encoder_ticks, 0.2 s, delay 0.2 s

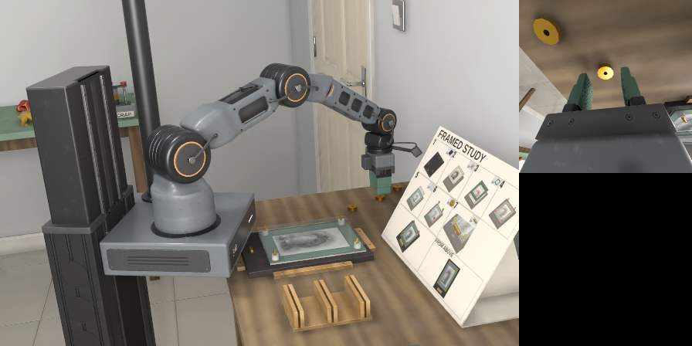R joints -45 65 57 0 57 -154, 483 429 42, 0 0 -100, 33 -94 0, 46. Torso joints 539. Base. Camera 526 -1324 711, -20 92 -33, 98 19 -8
1531,2791,2700,2046,2700,297,46,539,0,0,2048

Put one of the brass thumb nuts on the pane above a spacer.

1530,2831,2687,2046,2672,297,46,539,0,0,2048
